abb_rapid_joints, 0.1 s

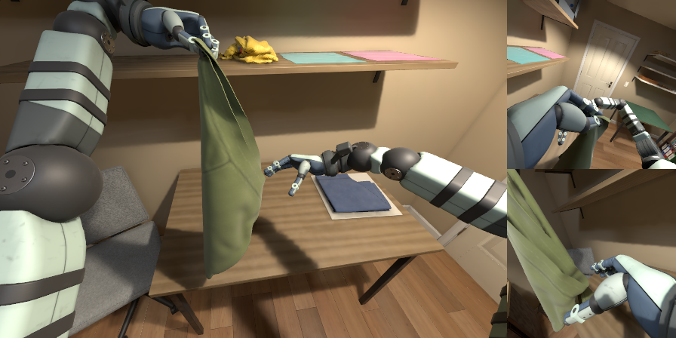R joints 119 59 69 101 16 -40 -15, 490 -102 1199, -42 79 -45, 88 47 0, 81, tips 13 -10 103, 18 85 105, 3 89 106, -10 90 102. L joints 125 5 87 11 1 -108 17, 474 33 1485, -79 -51 -34, -53 85 -1, 0, tips 10 -32 105, 18 -41 105, 3 -42 106, -11 -38 102. Torso joints 769. Base. Head -5 38. Camera 142 -9 1515, 78 -7 -62, -8 -100 0
T_ROB_R: MoveAbsJ [118.7,58.6,68.7,100.9,16.1,-40.4,-15.0], vmax, fine, tool0;
T_ROB_R: g_MoveTo 80.6;
T_ROB_R: Set_thumb [12.7,-10.4,103.2];
T_ROB_R: Set_index [17.5,85.4,105.4];
T_ROB_R: Set_middle [2.8,88.9,105.7];
T_ROB_R: Set_ring [-10.2,89.9,101.9];
T_ROB_L: MoveAbsJ [124.7,5.1,86.8,11.3,1.0,-107.8,17.0], vmax, fine, tool0;
T_ROB_L: g_MoveTo 0.0;
T_ROB_L: Set_thumb [9.9,-32.0,104.9];
T_ROB_L: Set_index [18.2,-40.7,105.1];
T_ROB_L: Set_middle [3.2,-42.2,106.4];
T_ROB_L: Set_ring [-10.7,-38.5,102.1];
Set_torso [768.9];
Set_base [0.0,0.0,0.0];
Set_head [-4.9,37.9];

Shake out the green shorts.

T_ROB_R: MoveAbsJ [118.8,58.6,68.7,100.8,16.1,-40.6,-15.1], vmax, fine, tool0;
T_ROB_R: Set_thumb [12.8,-10.0,103.3];
T_ROB_R: Set_index [17.6,88.8,104.7];
T_ROB_R: Set_middle [2.9,89.1,105.7];
T_ROB_R: Set_ring [-10.1,89.9,101.9];
T_ROB_L: MoveAbsJ [124.8,5.2,86.7,11.5,1.4,-107.7,16.7], vmax, fine, tool0;
T_ROB_L: Set_thumb [17.4,-65.6,86.9];
T_ROB_L: Set_index [15.2,-20.5,94.6];
T_ROB_L: Set_middle [4.4,-30.5,99.5];
T_ROB_L: Set_ring [-10.4,-38.7,102.5];
Set_base [0.0,0.1,0.0];
